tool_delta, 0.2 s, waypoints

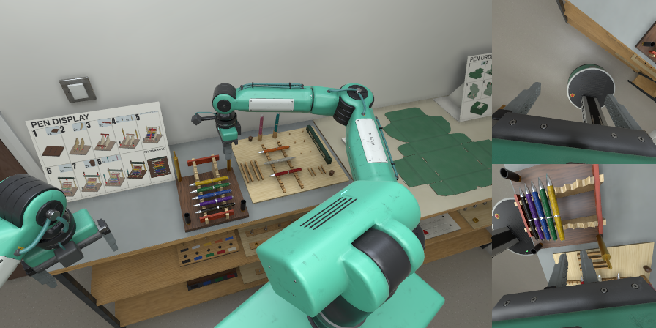R -37 738 698, 3 99 -11, -29 12 95, 22. L -303 585 245, 0 100 0, 78 0 63, 110. Camera 915, 3 75 66, 100 -4 0

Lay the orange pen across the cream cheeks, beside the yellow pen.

R451525503498500500500 L500500500
